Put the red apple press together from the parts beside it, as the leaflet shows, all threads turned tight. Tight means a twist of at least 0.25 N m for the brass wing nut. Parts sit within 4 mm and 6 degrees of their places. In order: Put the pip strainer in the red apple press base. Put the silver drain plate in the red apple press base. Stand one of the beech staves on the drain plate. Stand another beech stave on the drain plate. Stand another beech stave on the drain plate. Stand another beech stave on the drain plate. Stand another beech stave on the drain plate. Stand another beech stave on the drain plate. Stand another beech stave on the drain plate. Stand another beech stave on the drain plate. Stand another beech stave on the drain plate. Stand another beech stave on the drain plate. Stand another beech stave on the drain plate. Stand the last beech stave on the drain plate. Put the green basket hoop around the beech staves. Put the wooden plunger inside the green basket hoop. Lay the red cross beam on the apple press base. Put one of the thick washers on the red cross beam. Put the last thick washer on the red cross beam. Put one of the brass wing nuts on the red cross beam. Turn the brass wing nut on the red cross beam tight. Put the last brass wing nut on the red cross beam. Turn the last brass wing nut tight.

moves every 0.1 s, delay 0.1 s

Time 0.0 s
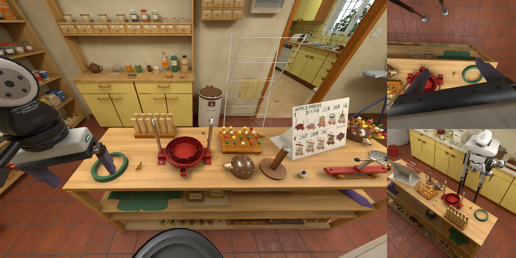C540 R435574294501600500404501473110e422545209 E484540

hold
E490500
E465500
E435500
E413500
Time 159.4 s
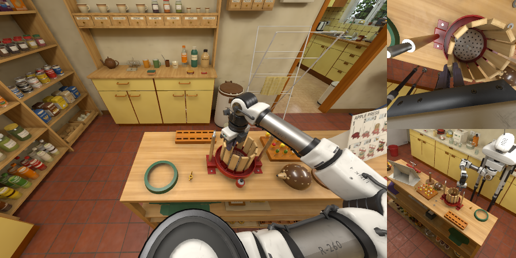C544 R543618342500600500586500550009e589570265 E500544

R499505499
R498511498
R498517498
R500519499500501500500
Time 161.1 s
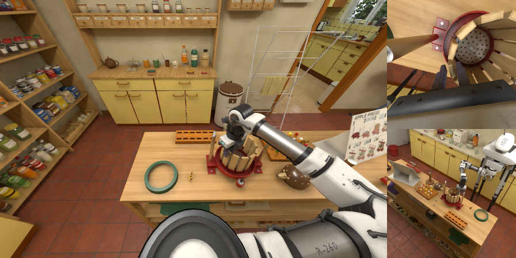C544 R543628341500600500587500549024e590575264 E500544

R500492500
R500484500
R500478500
R497478498500500499520
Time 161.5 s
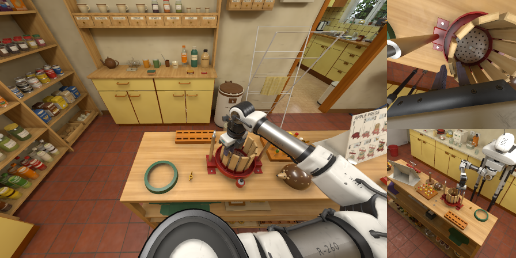C544 R543623341500600500587500549024e590572264 E500544

R482486488500499499500
R465498475
R457508469500498500500e500504503
R454515468
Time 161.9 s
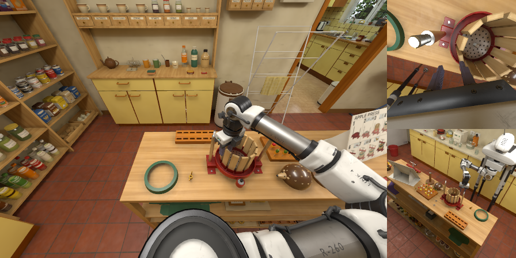C544 R533619334501600500586499550044e589570265 E500544

R450520473499498501500
R448522480499498501500
R446522492500498501500
R446522504500498500500
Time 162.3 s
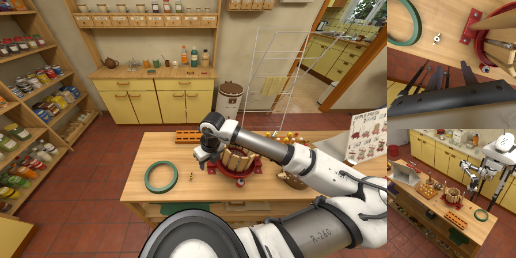C544 R511628324500600500585500553044e586572279 E500544

R448522517499498500500
R451521527500498501500e466514560
R456520530
R460521530500499501500
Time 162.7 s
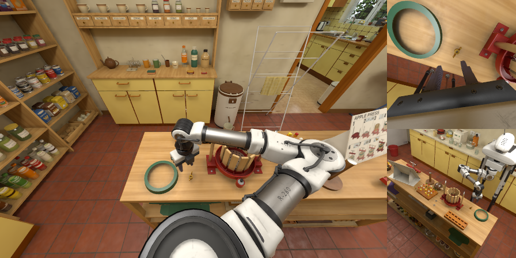C544 R488638333500600500583500556044e572576305 E500544

R467524526
R475526520501499500500
R486523512501499500500
R495517505
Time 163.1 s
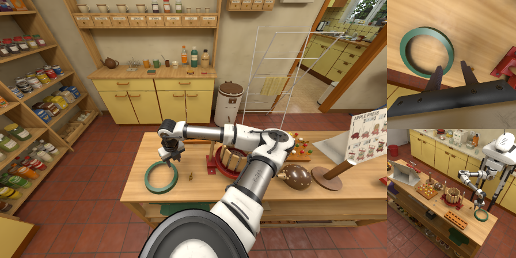C544 R475649342501600500582499557044e561582317 E500544

R500510501
R501505500
hold
hold
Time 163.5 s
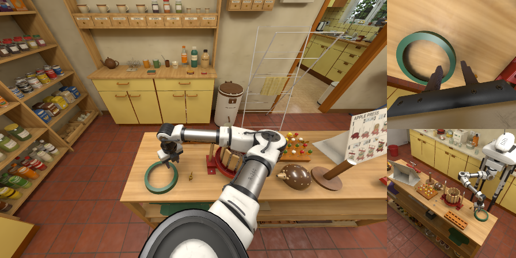C544 R475653343500600500582500557044e561583317 E500544

hold
R500506501
R500512502
R500518503
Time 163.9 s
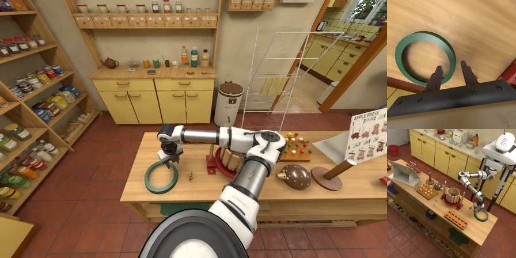C544 R475655344500600500582500557044e560585317 E500544

R500521503
R500518502
R500511501
R500506500
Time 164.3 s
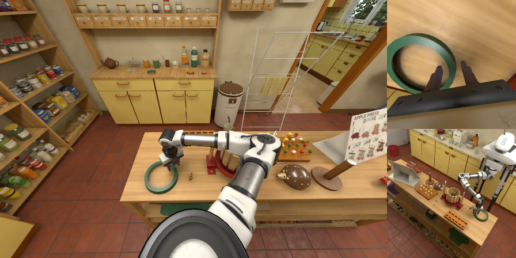C544 R475663344500600500582500557044e560588317 E500544

R500503500
hold
hold
R500500500500500500460
R500500500500500500460
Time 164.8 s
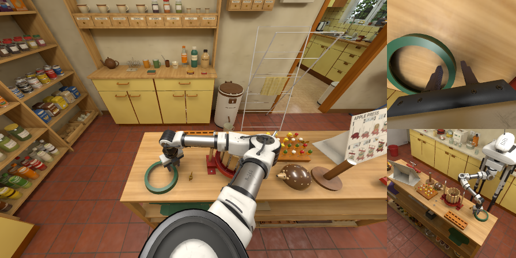C544 R475664344500600500582500557044e559589317 E500544

R500500500500500500460
R500500500500500500460
R500500500500500500473
hold
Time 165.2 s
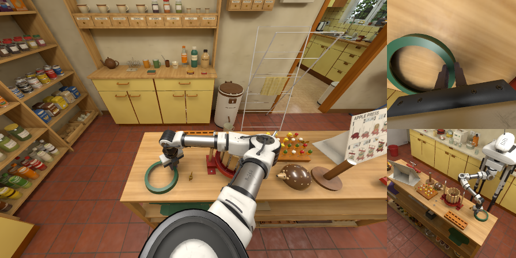C544 R475664344500600500582500557015e559589317 E500544

hold
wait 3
R500492500
R500482500
R500470500
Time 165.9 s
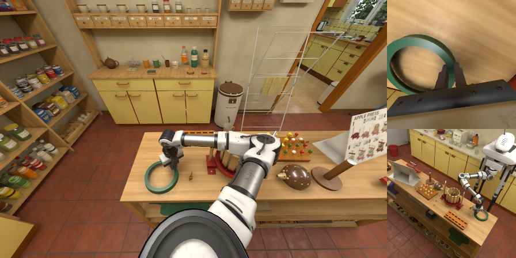C544 R475660344501600500582499557015e560586317 E500544

R503461499
R514457495500499500500e515481488
R527458491
R536463489499499501500
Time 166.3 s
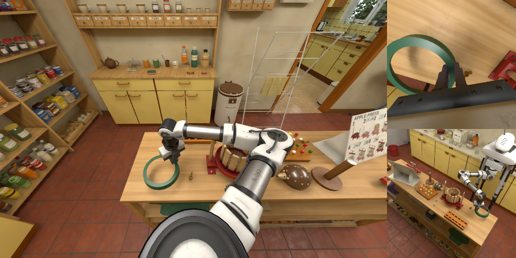C544 R481642342500600501582499558015e566578312 E500544

R541467487499498500500
R545472486500498500500
R549476485500498500500
R553479484499498500500
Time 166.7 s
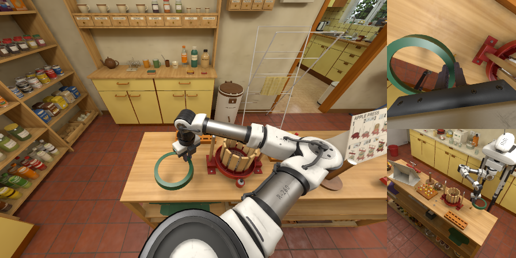C544 R500629336500600501580500560015e580571292 E500544

R554480483499498500500e526498441
R555480484500498500500e521501440
R555480486500497500500
R556480491500497500500
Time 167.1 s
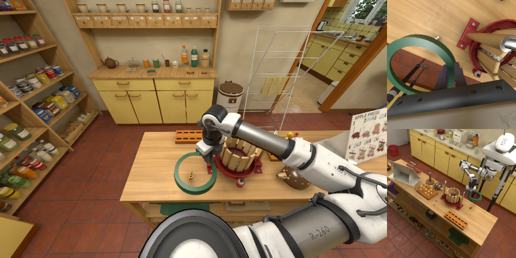C544 R524620329500600501577500564015e589570266 E500544

R557480496499498500500
R556479504499498500500e502492467
R554478513500498500500e498480479
R550479525500498499500e497479497
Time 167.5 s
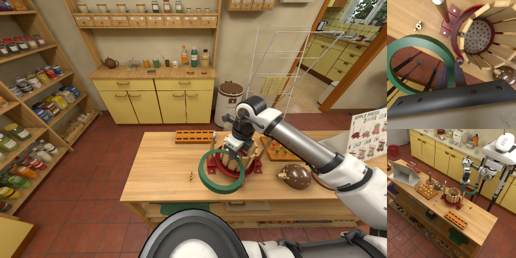C544 R549611330500600500575500567015e590566251 E500544

R545480535500498500500
R536484545500498500500
R529488551500498500500
R524495551500498499500
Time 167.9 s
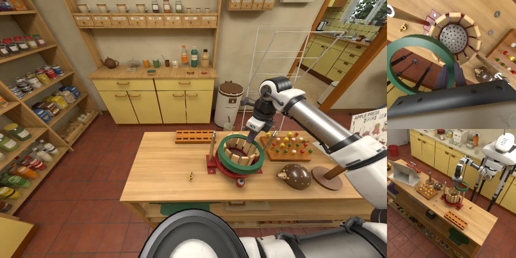C544 R565604347499600500572501569015e589562262 E500544

R521502548
R516514538501499500500
R511524527
R505524514
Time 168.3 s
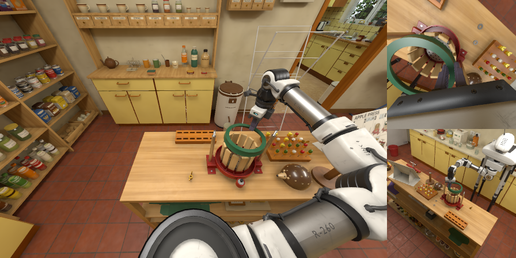C544 R573609363500600500571500570015e586564275 E500544

R501518505
R499511501
R499505500
R499502500499500500500
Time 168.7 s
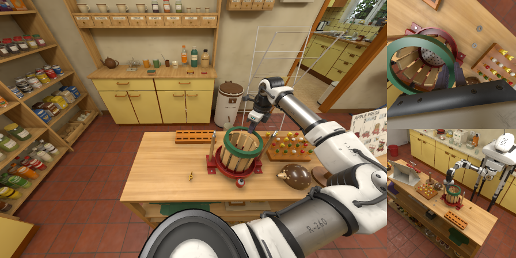C544 R573614365500600501571499570015e586567276 E500544

hold
hold
hold
R498507500
R496514499
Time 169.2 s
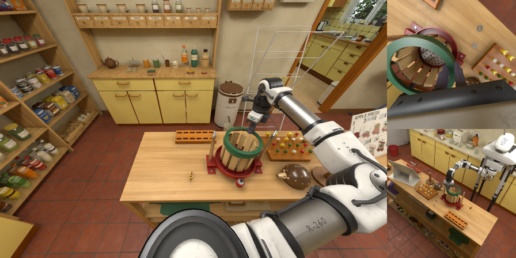C544 R573615365500600500571500570015e586567276 E500544

R497518499
R499517500
R500512500
R499506500
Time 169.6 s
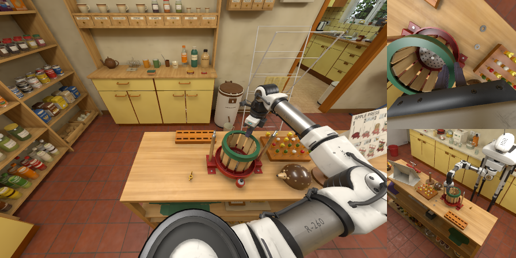C544 R572622365501600500571500570015e587571276 E500544

hold
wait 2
R500501500500500500517
hold
hold
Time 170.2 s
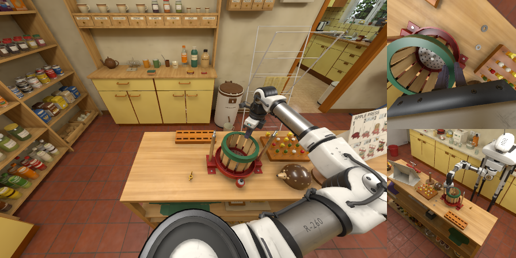C544 R572623365500600500571500570015e587571276 E500544

hold
hold
hold
R500496500
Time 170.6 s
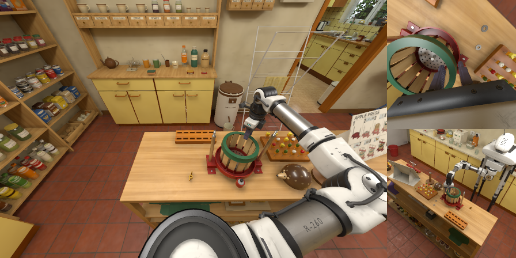C544 R572623365500600500571500570032e587571276 E500544

R500490500
R498482496
R493475489
R487471480500500500524
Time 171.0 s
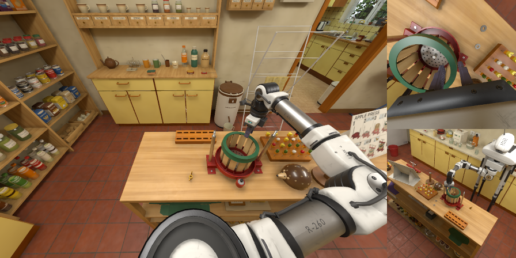C544 R571616363500600500571500570032e587567274 E500544

R481470472
R476472466
R474473463
R475474463e499474471
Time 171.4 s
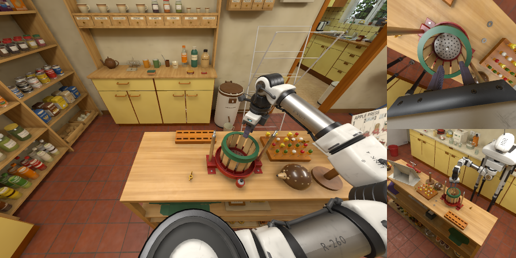C544 R561604349500600500571499570051e588561264 E500544

R476477466e497472473
R481483473
R488490483
R494495491
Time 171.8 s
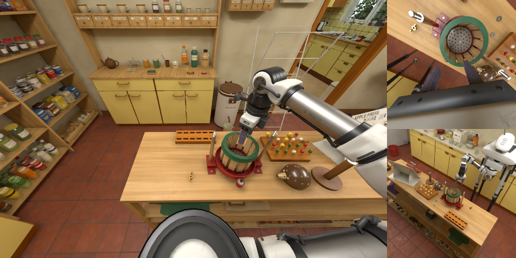C544 R553596338500600500571499570056e587553255 E500544

R497497495
R498498498
hold
hold
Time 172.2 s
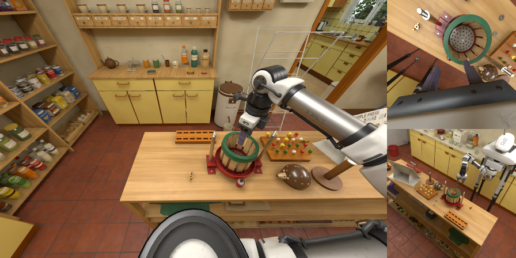C544 R552595336500600500571500570056e587552254 E500544

hold
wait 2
B500497500
B500493500
B499489500
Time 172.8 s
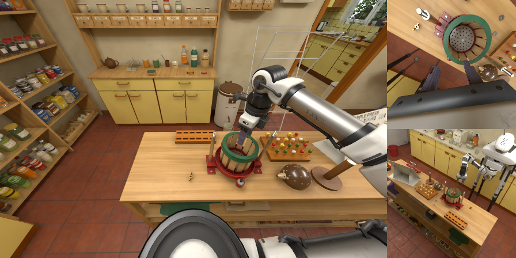C544 R552595336500600500571500570056e587552254 E500544

B499486500
B499483500
B499480500
B498477500
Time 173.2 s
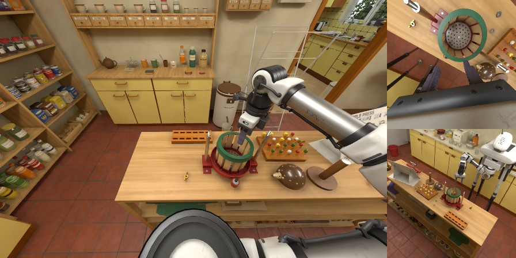C544 R552595336500600500571500570056e587552254 E500544

B498474501
B498471501
B498468500
B498466500
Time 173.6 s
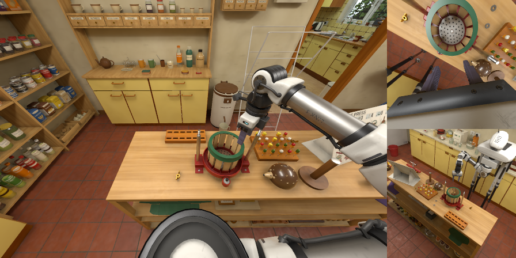C544 R552595336500600500571500570056e587552254 E500544

B498464500
B498462500
B498460500
B498458501
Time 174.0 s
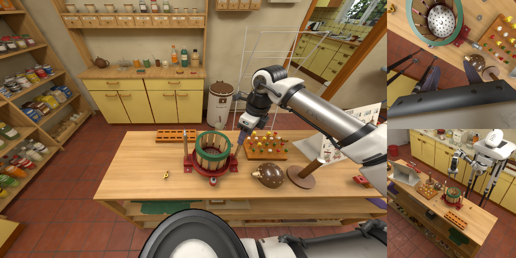C544 R552595336500600500571500570056e587552254 E500544

B497457501
B497456500
B497456500
B498456501
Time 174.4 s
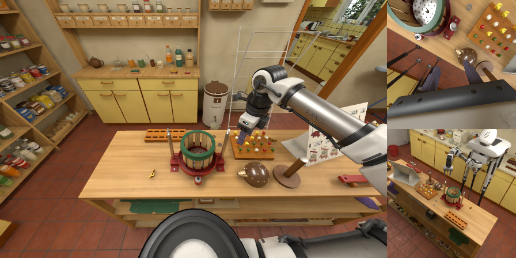C544 R552595336500600500571500570056e587552255 E500544

B498455501
B497455500
B497456500
R500500499 B497457500
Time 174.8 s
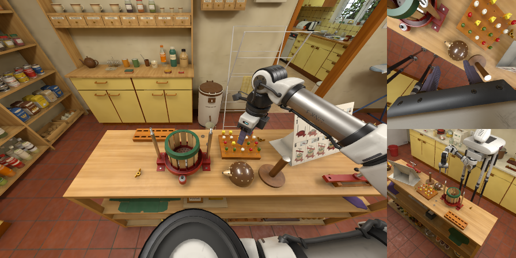C544 R552595336500600500571500570056e587552255 E500544

B498458500
B498459501
B498460501
B497462500
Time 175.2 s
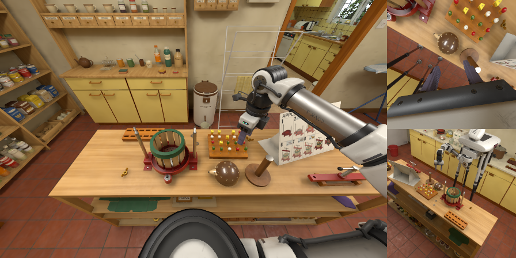C544 R552595336500600500571500570056e587552254 E500544

B497464500
B498467500
B498469500
B498471500
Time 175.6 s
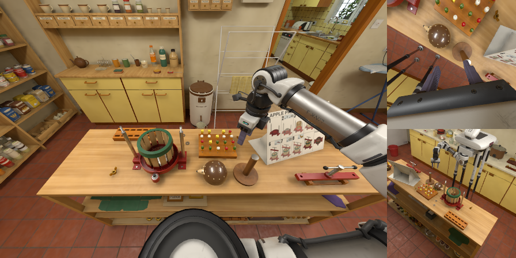C544 R552595336500600500571500570056e587552254 E500544

B499474501
B499478501
B499481500
B499484500
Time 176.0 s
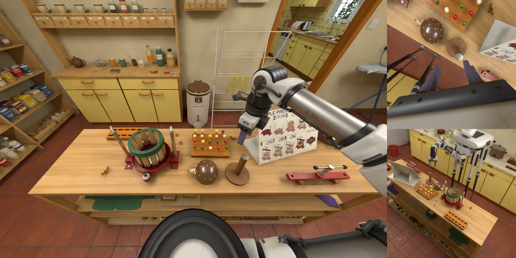C544 R552595336500600500571500570056e587552254 E500544

B499487500
B499490500
B500494500
hold
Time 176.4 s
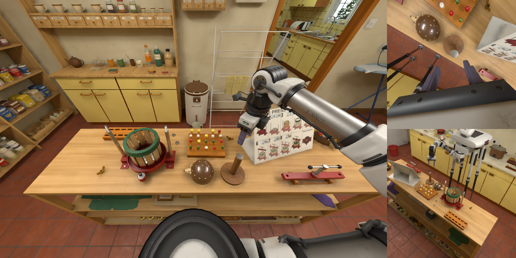C544 R552595336500600500571500570056e587552254 E500544

hold
hold
hold
hold
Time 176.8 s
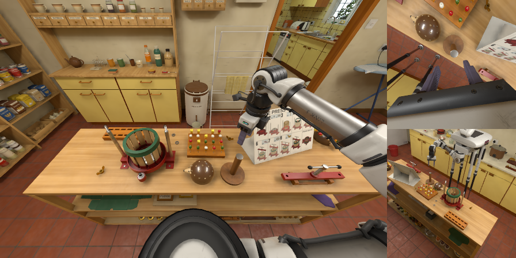C544 R552595336500600500571500570056e587552254 E500544

R502506500
R503514499
R505526499500501500500
R505535499
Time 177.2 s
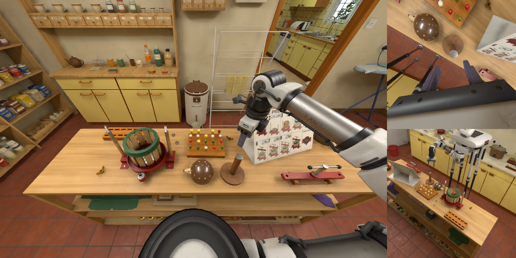C544 R553601336500600500571500570056e588555253 E500544

R503537500500501500500
R502534500
R501525500
R500515499
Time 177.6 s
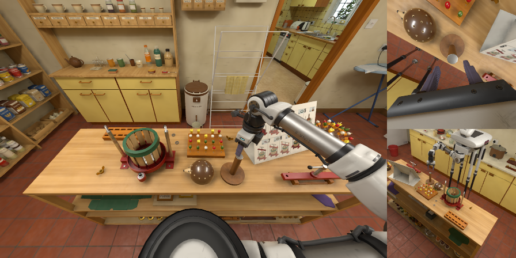C544 R554616336500600500572500569056e590562253 E500544

R500507499
R500503500
hold
hold
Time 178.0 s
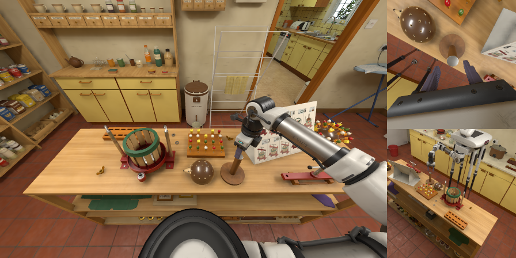C544 R554618336500600500572500569056e590563253 E500544

R500500500
hold
R500501500
R501509501
R502517502
R502525502
R500530501
